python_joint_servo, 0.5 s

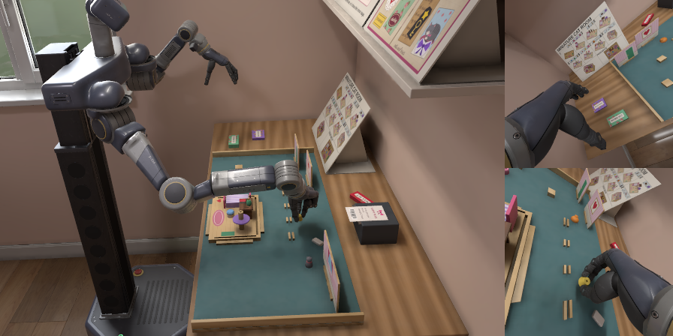R joints 38 61 -51 49 76 -78 -63, 618 -272 862, 0 0 -100, 51 86 0, 14, tips 15 29 124, 24 59 126, 6 58 126, -10 41 59, -21 41 54. L joints 91 77 -48 119 83 -98 19, 367 367 1090, 0 0 -100, -100 0 0, 96, tips 15 12 123, 21 -106 124, 4 -106 125, -13 -107 122, -28 -104 102. Torso joints 559. Base. Camera 479 -1437 1697, 0 87 -49, 100 -2 -4
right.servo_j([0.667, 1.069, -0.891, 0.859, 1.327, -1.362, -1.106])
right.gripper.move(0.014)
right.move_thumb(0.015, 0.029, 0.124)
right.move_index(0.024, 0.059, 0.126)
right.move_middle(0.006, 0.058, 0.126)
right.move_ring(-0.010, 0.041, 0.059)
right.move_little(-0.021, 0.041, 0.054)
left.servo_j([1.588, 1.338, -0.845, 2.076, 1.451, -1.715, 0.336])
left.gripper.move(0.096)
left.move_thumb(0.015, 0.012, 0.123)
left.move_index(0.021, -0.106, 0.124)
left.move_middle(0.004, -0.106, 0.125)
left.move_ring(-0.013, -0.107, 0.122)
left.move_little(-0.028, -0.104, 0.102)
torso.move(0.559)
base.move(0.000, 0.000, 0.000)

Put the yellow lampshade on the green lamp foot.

right.servo_j([0.884, 0.927, -0.940, 1.399, 1.268, -1.504, -0.821])
right.gripper.move(0.001)
right.move_thumb(0.017, 0.036, 0.123)
right.move_index(0.023, 0.055, 0.124)
right.move_middle(0.006, 0.055, 0.124)
right.move_ring(-0.010, 0.042, 0.058)
left.servo_j([1.587, 1.339, -0.845, 2.075, 1.451, -1.714, 0.336])
